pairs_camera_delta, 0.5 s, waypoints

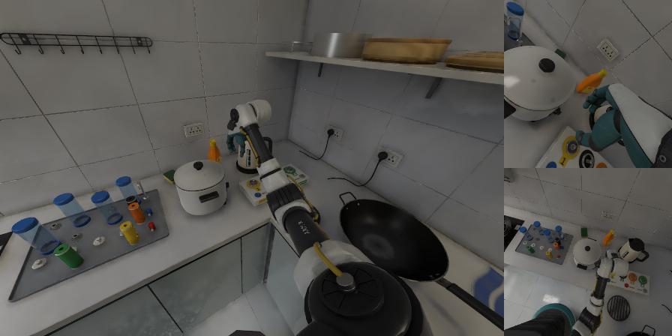R -65 -70 761, -2 81 59, -68 -44 58, 43, tips 15 18 124, 24 76 125, 6 76 125, -10 41 66, -22 39 60. Base. Head -45 34. Camera 1465, 2 -81 -58

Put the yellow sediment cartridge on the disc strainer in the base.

position x=-175 y=+64 z=-90 rotation rx=+0.3 ry=-15.0 rz=-10.5 thumb thumb_x=+0 thumb_y=+0 thumb_z=+0 index index_x=+0 index_y=+0 index_z=+0 middle middle_x=+0 middle_y=+0 middle_z=+0 ring ring_x=+0 ring_y=+0 ring_z=+0 little little_x=+0 little_y=+0 little_z=+0 | base forward=+0 left=+0 turn_left=+0.0 | head pan=+0.1 tilt=+0.0
